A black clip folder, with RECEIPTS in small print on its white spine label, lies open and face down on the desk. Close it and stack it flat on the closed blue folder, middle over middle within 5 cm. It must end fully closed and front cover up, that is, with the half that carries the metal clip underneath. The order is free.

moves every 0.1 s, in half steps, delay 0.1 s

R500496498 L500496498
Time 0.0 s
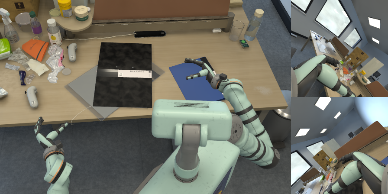C552 R551733471400505504504502600081t513490603i518589604m503590605e627766391 L428730401523510597597487478080t513510603i518411604m503411605e445772298

R500500498e506496500 L500502498e504508504
R500512498e520488499 L500512498e513526511
R500524498e528488496 L500524498e515546519
R500534500500500500500e526496498 L500536500e514558523
R500544500e520502497 L500546500500500498500e515566521
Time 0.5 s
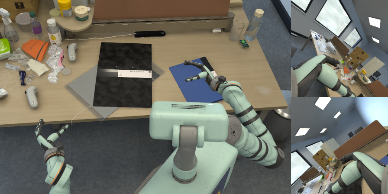C552 R551738471400506504504502600081t513490603i518589604m503590605e631764390 L428735401523510597597487478080t513510603i518411604m503411605e447778300

R498552500500500500500e513508491 L498554500e519568517
R500546498e508514493 L500546498e513560513
R502538496e504516494 L502538498e505554514
R500534496500500500500e502518496 L500536498e501552516
R500536498e498522496 L500538498e501554516
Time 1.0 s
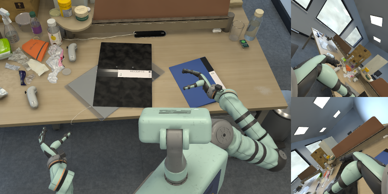C552 R551751472400506504504503600081t513490603i518589604m503590605e634767388 L428749401523510597597486478080t513510603i518411604m503411605e451795304

R500538498e496528494 L500538498500500500500e501554516
R500534498500500500500e494530494 L502534498e497552518
R502536498e489534493 L502536498e499554516
R502538496e487538491 L502538498e499554518
R500536496e485540491 L502536496e497554518
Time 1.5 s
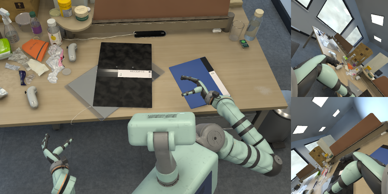C552 R551763472400507504504503600081t513490603i518589604m503590605e633775387 L428760401523511597597486478080t513510603i518411604m503411605e451810308

R500534498e489532493 L502534496e495554520
R502532496e502502494 L500536498e495554522
R502532496502498502500e512470495 L496548502498500498500e495556516
R502528498e510456499 L492554505498500496500e491554513
R504518498e504460500 L494542502498500496500e487546513
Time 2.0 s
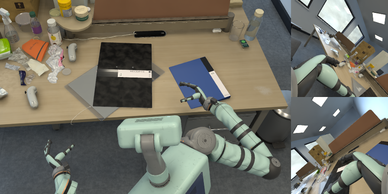C552 R551773472400506503504502600081t513490603i518589604m503590605e632777384 L427773402523511597596484479080t513510603i518411604m503411605e450825314

R504504496e502474498 L498520500e491524509
R504496496e502488500 L500502498
Re502498502
R502498498500502502500
hold
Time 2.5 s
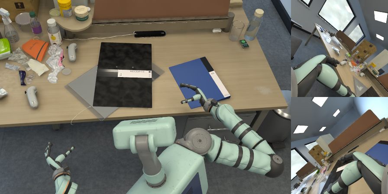C552 R552774471400506504504502600081t513490603i518589604m503590605e632771384 L427777402523512597596483479080t513510603i518411604m503411605e448831315

Rt500501501i500499501m500498500 L498500500t500499501i500501501m500502500
R496504498508498493500t500507501i500493501m500493500 L503506510500502506500t500493501i500507501m500507500
R494510496519496487500t500511501i500488501m500488500 L510514523501504512500t500489501i500512501m500512500
R490514497529494480500t500514501i500489500m500488500e493546509 L514518533501506518500t500486501i500511500m500512500
R488516501536494474500t500513500i500494499m500488500e489558513 L515520541501508522500t500487500i500506499m500512500
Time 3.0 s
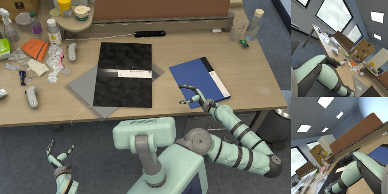C552 R550776471401512503502492600070t513498604i518579607m503581605e632773384 L428779406525513596597489477070t513502604i518421607m503419605e449831315

R486520505544494467500t500512500i500493499m500488500e487560517 L515520547502510528500t500488500i500507499m500512500
R484524507550494463500t500512500i500490500m500488500 L517520551502512532500t500488500i500510500m500512500
R481526509554494462500t500513500i500489500m500488500 L517520551500514534500t500487500i500511500m500512500
R481526513556494462500t500511500i500489500m500488500 L515516551500514536500i500511500m500507500
R481526517557494460500t500510500i500488500m500489500e480550533 L515514551502514536500t500497500i500505500m500505500
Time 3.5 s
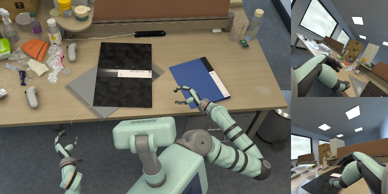C552 R545785474410542512485445583033t513518605i518564606m503562605e626794390 L432786421530522593592520465033t513482605i518436606m504438605e446830317

R481526521557494460500t500503500i500492500m500495500e482544535 L517512549502514536500t500497500i500506500m500504500
R480526527556496462500t500503500i500494500m500496500e477548540 L517510549503514538500t500495499i500504499m500503499
R478526534556496462500t500502499i500497499e473550544 L515510549503514538500t500500499i500502500m500501500
R473526540555498460500t501511497i500492498m500495499e471544552 L515510549502514536500t500499500i500501500
R467526548555500458500t500503500i500498500m500499500e470540560 L517512549500512536500t500501500
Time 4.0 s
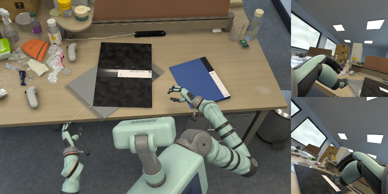C552 R540793483426558534460421547019t513523604i518555605m504554605e621805398 L436790435533531589576548456025t513479604i518441605m504441605e439825320

R462526557547502459500t500506499i500495499m500497499e473528570 L517510549500512536500
R456524563540504463500t499496501i500502501m500501500 L517512549502514536500m500501500
R454520559526508470500t500497500 L517512551502514536500
R453518553512512477500t500497501e461524571 L517514551500514536500
R451512551497518484500e432544567 L518516553500514536500
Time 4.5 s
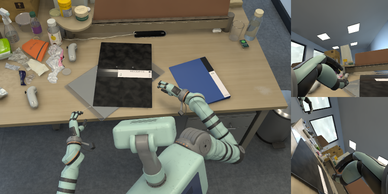C552 R528800500447562558436426520015t513526604i518553605m504553605e613812416 L441794449531542586549570448025t513480604i518442605m504442605e431817329

R449506552485526489500i500501500e406556564 L518518555500514536500
R457496545476536496500e386558558 L522520559502514536500
R466490536470546504500 L524526561502514536500
R478498530469552510500 L524532561500512534500
R486512523469554516500 L524538561500512532500
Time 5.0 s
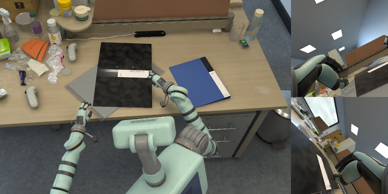C552 R517802514472576558446437556016t513525605i518554605m503553605e581828433 L446803468525552582512582444025t513480604i518442605m504442605e428805347

R493528518477548518500 L522540555499508522500
R497540514483538515500 L519540545501504510500
R499542508491522509500 L516534533
R498536504 L511526521
R498520502 L507512510
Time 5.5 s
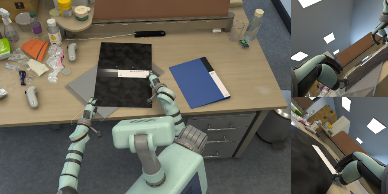C552 R516813518480582554471442576016t513525605i518554605m503553605e564834427 L450814480523554581500583444025t513480604i518442605m504442605e438804359

R500506498
hold
hold
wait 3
R502492496 L500494496500500502500
L500492494
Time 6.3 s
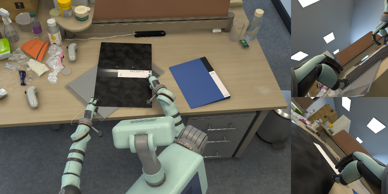C552 R516814518480582554471442576016t513525605i518554605m503553605e565834427 L451815481523554581501583444025t513480604i518442605m504442605e438804360

L502494496500500500500
hold
hold
R500498498 L500496496
R500502498
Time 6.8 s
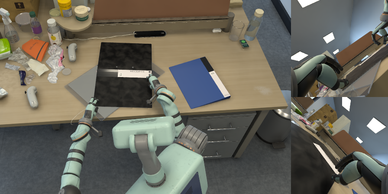C552 R516814518480582554471442576016t513525605i518554605m503553605e565834427 L451814480522555581500583444025t513480604i518442605m504442605e438804360

R500504498
R500506498
R502508498
R502508498
R500506496
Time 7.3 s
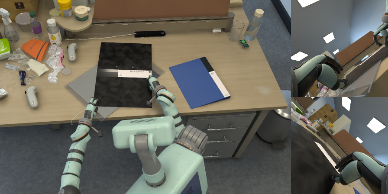C552 R516816518480582554471442576016t513525605i518554605m503553605e565835426 L451814480522555581500583444025t513480604i518442605m504442605e438804359

R500506496
R500508498
R500512500
R500512500t500497501
R500514500t500494501
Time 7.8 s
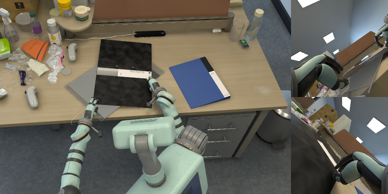C552 R516818517479582554471442576011t513531603i518554605m503553605e566835424 L451814480522554581500583444025t513480604i518442605m504442605e438804360

R500514502t500491502
R500496500t500488503
Rt500484504
Rt500484504
Rt500484503
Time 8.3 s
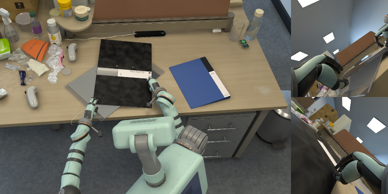C552 R516818518479582554471442576010t513531603i518554605m503553605e566835424 L451814480522555581500583444025t513480604i518442605m504442605e438804360

Rt500483503
R500502500t500483503
R500502502t500483503 L500498500
Rt500483502 L503504508
Rt500483502 L503506518
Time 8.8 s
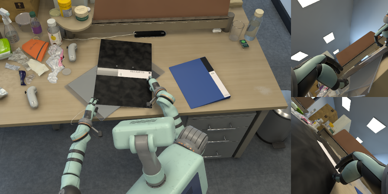C552 R516818518479581554471442576014t513527604i518554605m503553605e566835424 L451814481522554581500583444025t513480604i518442605m504442605e438804360

Rt500483502 L504502526
Rt500483502 L506498530
Rt500483502 L514496523
Rt500482502 L515492513
L508494505
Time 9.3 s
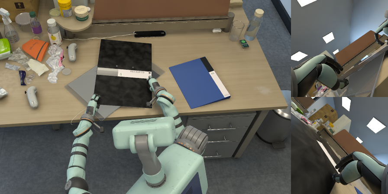C552 R516818518479581554471442576014t513527604i518554605m503553605e566835424 L453815488522554581500583444026t513480604i518442605m504442605e445800368

hold
Rt499481502 L500496498
hold
R502504500 Lt500501500i500504500m500504500
R506496500 L500496498502500500500i500505500m500505500
R508486497t499481501 L500496496504500500500i500506500m500505500
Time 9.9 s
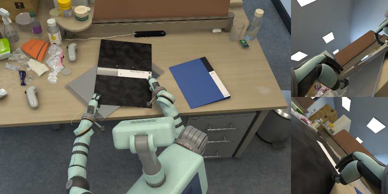C552 R516817518479581554471442576016t513525605i518554605m503553605e566835425 L453815488522554581500583444025t513481604i518443606m504443605e445800368

R510476495 L500496496504500500500i500506500m500505500
R510466495t499489500 L502494494506500500500i500506500m500505500
R512454495t500503500 L502494494506500500500i500506500m500505500
R512448493t501513499 L502496494506500500500i500506500m500505500
R510450493t501515499 L502496494506500502500i500506500m500505500
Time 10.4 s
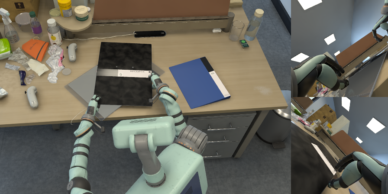C552 R519809517480582554471442576030t512511606i518554605m503553605e566834428 L453815488522550583501585448017t513481604i518452606m504451605e446801368

R510452495t501512499 L500496494506500502500i500506500m500505500
R508458495 L500496494506500500500t500499500
R506464496 Lt501489498i499508497m500503498
R504470498 L500494496504500500500t502476493i499514493m500507496
R502478498 Lt504467487i498518489m501510494
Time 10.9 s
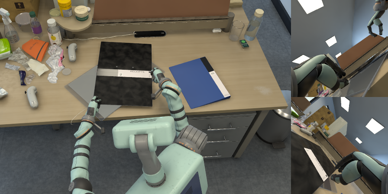C552 R521799517480582554471442576016t513525605i518554605m503553605e565831435 L453815487522547586500588452004t513477604i517463604m504457604e448803367

R502488496 Lt503471487i498517489m501509495
Lt503474488i499518489
R500496498 Lt503474488i498518489m499507497
L502498496
Lt504473487
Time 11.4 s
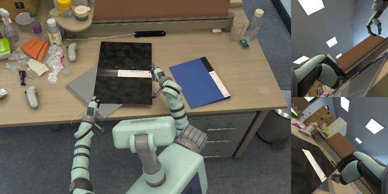C552 R521797517480582554471442576016t513525605i518554605m503553605e564830437 L453814487522545586500589453000t512472603i517464603m502460603e448803368

hold
hold
L502498496
hold
hold
R492476505t499499500i500501500m500501500 L500488496
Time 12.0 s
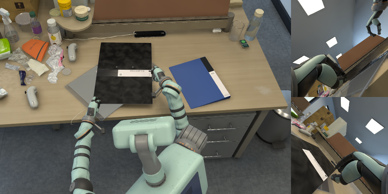C552 R521797517480582554471442576016t513525605i518554605m503553605e564830437 L453815487522545586500589454000t512472603i517464603m502460604e448803368

R481454511502502502500t499494500i500506500m500506500 L500478496496500500500
R469436514504502504500 L500470498494500498500
R461426511506504504500 L500464498494500498500
R447426493510506503500 L500458498494500500500
R434434474512510505500 L500456498492500501500
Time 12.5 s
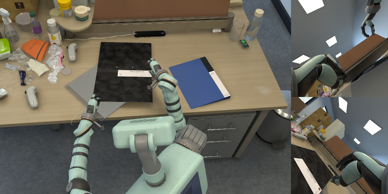C552 R514785520479580556473440575027t512520605i518559605m503559605e555825447 L453809487522547585501587451000t513472603i517464603m502461604e445802367

R427450455516516507500 L500448502490500501500
R428468437519520509500 L500446504490500501500
R441484422521522509500e459520457 L503448508490500499500
R456494411523522509500e481526451 L503452508488500499500m502507495
R466500404525516510500e501528450 L502464504486502501500
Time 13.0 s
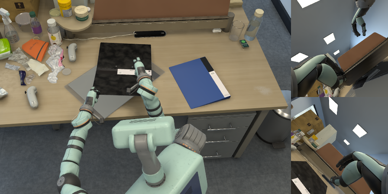C552 R496774507484569571489428568028t512519605i518560605m503559605e537825443 L453797489522555581501583444000t513472603i517464603m502461603e437791368

R467506402527508510500e515528453 L500478500486500501500
R468522406525498508500e539530455 L500486500488500501500
R470538416522490507500e561528460 L500492498490500501500
R474552444518488507500e574518471 L502494498492500501500
R478558471514488505500e571510483 L502494498492500501500
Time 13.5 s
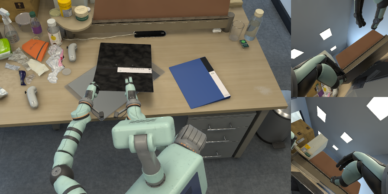C552 R488778482482549585500413550028t512519605i518560605m503559605e544833431 L453793490522563574500576435000t513472603i517464603m504461603e432779370

R482552493508490503500e552504495
R484538507504494502500 L500498496
R491522517
R498512524500498500500
R502510532
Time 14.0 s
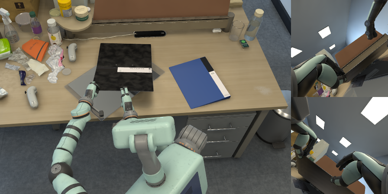C552 R483790481474542587500410543028t512519605i518560605m503559605e557834430 L453793490522566572500574433000t513472603i517464603m504461603e432776371

R502512534
R502510530
R502506524
R501502512
R502498502
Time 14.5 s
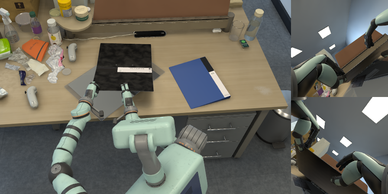C552 R483793489474542587500410543028t512519605i518560605m503559605e559833432 L453793490522566572500574433000t513472603i517464603m504461603e432776371

hold
hold
R498498496t501504500i500497500m500498500
Rt501507500i500495500m500495500
Ri500495500
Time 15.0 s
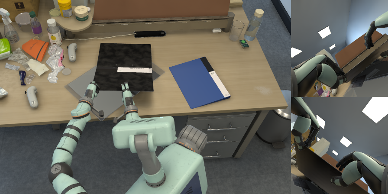C552 R483794490474542587500410543027t512520605i518559605m503559605e559833432 L453793490522566572500574433000t513472603i517464603m504461603e432776371

Rt500506500i500495500m500495500
Rt500505500i500495500m500495500
Rt500505500i500495500m500495500
Rt500505500i500494500m500495500
Rt500505500i500494500m500495500
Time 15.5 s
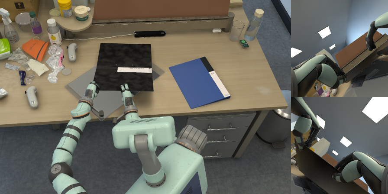C552 R483794489474542587500410543009t513529605i518551606m504551605e559833432 L453793490522566572500574433000t513472603i517464603m504461603e432776371

Rt500505500i500494500m500495500
Rt500506500i500494500m500495500
Ri500495500m500495500
Rt500507497i500495498m500498499
Rt502520491i499488494m500495497
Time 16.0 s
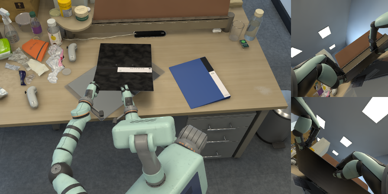C552 R483794489474542587500410543000t513533606i518545606m503545606e559833432 L453793490522566572500574433000t513472603i517464603m504461603e432776371

Rt504530482i498482489m501492494
Rt504532481i498480488m501490494
Ri497479488m501490494
Ri498479489
hold
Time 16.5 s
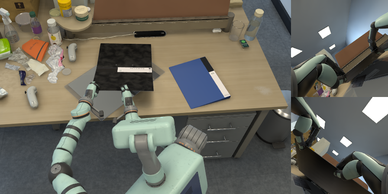C552 R483794490474542587500410543000t513536604i518543605m505544604e559833432 L453792490522566572500574433000t513472603i517464603m504461603e432776371

Rt505531482 L500498496500500500500t502486495i499509495m500504498
L500496494t499500500i500501500m500501500
L497492482500500500500t500501500i500499500m500499500
L488486465t500501500i500499500m500498500
R498486500 L465476450t500501500i500496501m500497500
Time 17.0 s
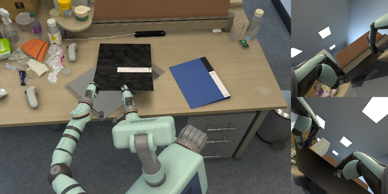C552 R483794490474542587500410543000t513536604i517543605m507544604e559833432 L452792488522565572500574433000t513475604i517463604m503461603e428776367

R496466506502500498500e486490523 L440466438t500501499i500494501m500496500
R497444514504500500500e476484536 L442470446t500507500i501482500m500487501
R497428518504500500500e466482538 L472484472t500507501i501482502m500486502
R499412522506500500500e457476545 L495494492t500505501i501484501m500487502
R504396524508502499500e449468553 Lt500500501i500491500
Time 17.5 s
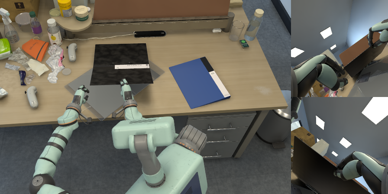C552 R482783493474540588500409541000t513536604i517543605m507544604e555830439 L442787477522565572501574433016t513479604i518452605m503450604e418772358

R505386522506502500500e446460558 Li500496500
R509380519506502500500t506531482m498489494e444452558
R515376517508502499500e446446556
R519378517508504499500e450440555 Li500499500
R527378510508506501500e451434551
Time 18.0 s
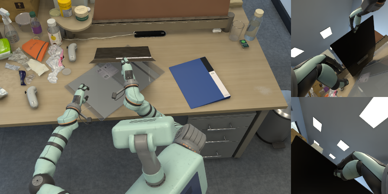C552 R483753500475535590500407536000t513536604i517544605m506544605e539818453 L442787477522565572500574433024t513480605i518443605m503443605e418771358

R538382499506508502500e451434543
R551386487506510500500e452432537
R561392478506514500500e456430531
R567408476504520500500e464434526
R569430477504530500500
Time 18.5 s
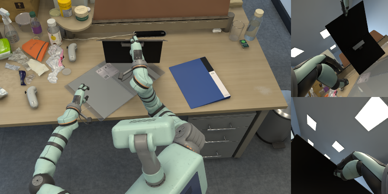C552 R495722500483531593503405532000t513536604i517544605m506544605e524799464 L442787477522565572500574433024t513479605i518442605m503443605e418771358

R559452480504538500500
R543470485504542500500
R533484488502542500500
R537488487502542500500
R549492487502540500500
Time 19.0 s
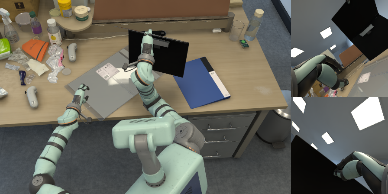C552 R511711497515530594513405529000t513536604i517544605m506544605e519787468 L442787477522565572500574433024t513479605i518442605m503443605e418771358

R563498484500538498500t506530482i498478488m498488493e531496516
R569502483500534498500e539500517
R569504483500530498500e541506513
R559504484500524498500t507530482m501492495e537508510
R545504487500516498500m502493496
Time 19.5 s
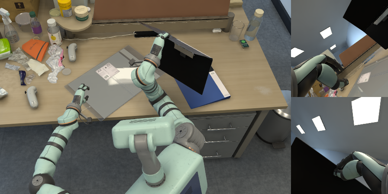C552 R529712493546530583521405523000t513536604i518544606m502544605e527786472 L442787477522565572500574433024t513479605i518442605m503443605e418771358

R529502490500510498500
Rt505530482m501491495
hold
hold
hold
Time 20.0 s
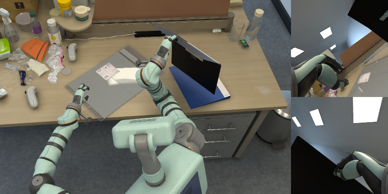C552 R535713492553531579522405522000t514537604i518545606m503544605e531786473 L442787477522565572500574433024t513479605i518442605m503443605e418771358

hold
L500494496
hold
hold
R502496496502500498500
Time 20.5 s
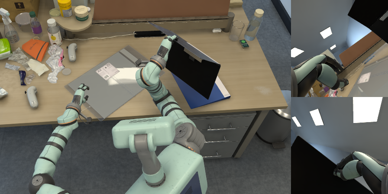C552 R535713492553531579522405522000t514537604i518545606m503544605e531786473 L442786477522565572500574433024t513479605i518442605m503443605e418771358

Rt505529483
hold
R502500498
R508516501
R517532509
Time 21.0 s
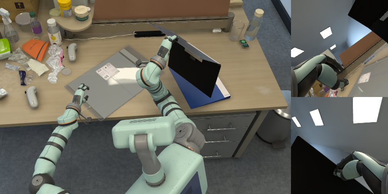C552 R536714492553530579521405522000t514537604i518545606m503544605e533789473 L442786477522565572500574433024t513479605i518442605m503443605e418771358

R529540518
R542540529e563550486 L502496498
R555536540e575546485
R563534546e583544480
R565534548502502498500e586542474
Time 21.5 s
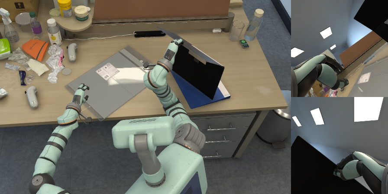C552 R545725500553530579521405522000t514537604i518545606m503544605e546799470 L442786477522565572500574433024t513479605i518442605m503443605e418771358

R563540544504502496500t504529483i497477487e586544464
R557554538e581550452
R548566533504500498500e574550443
R540570527504500496500e568546437
R536576524e562542434
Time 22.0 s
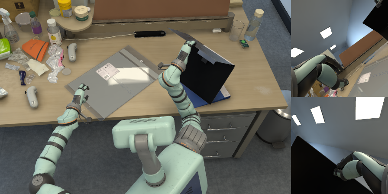C552 R561739513554527579520404520000t514537604i518544606m503544605e569812459 L442786477522565572500574433024t513479605i518442605m503443605e418771358

R531580520502500498500e554536434
R527582514e542532435
R521584511e530530438
R512584505498500502500e516528443
R504586500496500504500e503528448
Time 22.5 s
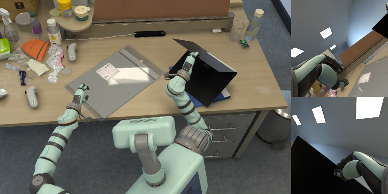C552 R569762519555525580518403518000t514537604i518544606m503544605e583822441 L442786477522565572500574433024t513479605i518442605m503443605e418771358

R497586492495500508500t504528484m501490494e493528450
R491584487491500511500e481528455
R487582483489500513500e473526458
R485580483489500513500e475524458
R487576483491500511500m499488493e479518461
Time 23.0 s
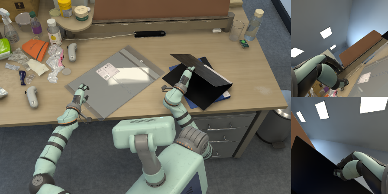C552 R568787517552535578526407525000t514537604i518544606m505545605e582830427 L442786477522565572500574433024t513479605i518442605m503443605e418771358

R489566487493502509500e484514467
R491552489494502506500
R493538490496500504500
R496524494t504531483i497480489m499489494
R498508496498500502500
